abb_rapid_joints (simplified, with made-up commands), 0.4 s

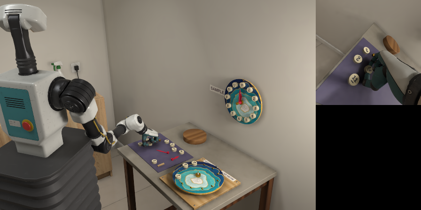R joints 24 -7 57 -34 -54 49, 570 -220 800, 0 0 -100, 83 -56 0, 12, tips 17 27 106, 18 65 107, 7 44 71, -10 40 63, -21 39 57. Torso joints 439. Base. Camera -821 -797 1729, 85 32 -41, 34 -94 -4
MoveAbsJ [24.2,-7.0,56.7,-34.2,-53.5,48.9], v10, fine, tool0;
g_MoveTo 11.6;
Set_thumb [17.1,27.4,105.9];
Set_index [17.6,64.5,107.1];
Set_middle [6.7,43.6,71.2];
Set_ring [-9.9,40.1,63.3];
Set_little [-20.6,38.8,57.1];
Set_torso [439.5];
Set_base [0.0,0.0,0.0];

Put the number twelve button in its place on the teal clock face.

MoveAbsJ [20.2,-2.9,69.8,-23.9,-58.7,36.5], v150, fine, tool0;
g_MoveTo 0.0;
Set_thumb [18.0,39.1,101.8];
Set_index [19.7,53.3,103.0];
Set_middle [6.7,43.6,67.3];
Set_ring [-9.9,40.1,59.3];
Set_little [-20.7,39.6,53.6];
Set_base [0.1,0.1,0.0];
